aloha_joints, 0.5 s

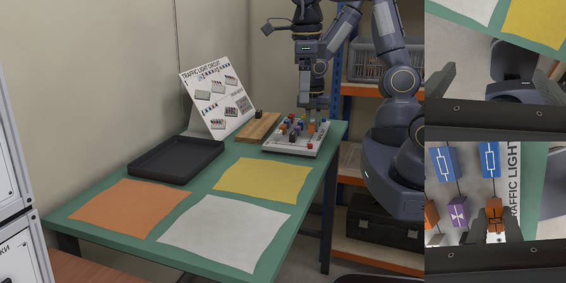R joints 2 16 -7 131 -33 35 121, 322 -261 71, 0 0 -100, -98 21 0, 21. L joints -30 3 -14 97 -19 86 19, 369 210 322, 0 0 -100, 0 -100 0, 110. Torso joints 495. Base. Camera 390 1112 550, 21 -91 -37, -98 -20 -4
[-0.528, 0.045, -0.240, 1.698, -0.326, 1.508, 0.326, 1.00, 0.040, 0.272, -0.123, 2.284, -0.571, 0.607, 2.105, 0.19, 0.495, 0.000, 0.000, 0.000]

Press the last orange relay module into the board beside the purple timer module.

[-0.528, 0.045, -0.240, 1.698, -0.326, 1.508, 0.326, 1.00, 0.044, 0.292, -0.133, 2.290, -0.585, 0.579, 2.113, 0.00, 0.495, 0.000, 0.000, 0.000]
